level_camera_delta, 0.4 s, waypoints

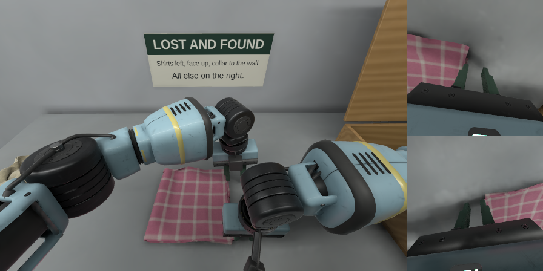R 91 441 179, -1 99 14, -100 -1 1, 23. L 91 441 342, 13 99 1, 99 -13 -2, 31. Base. Head 0 40. Camera 469, 0 64 77, 100 0 0

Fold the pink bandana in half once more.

R489464503495500500527 L491465500500500507519 B500500500 E500501
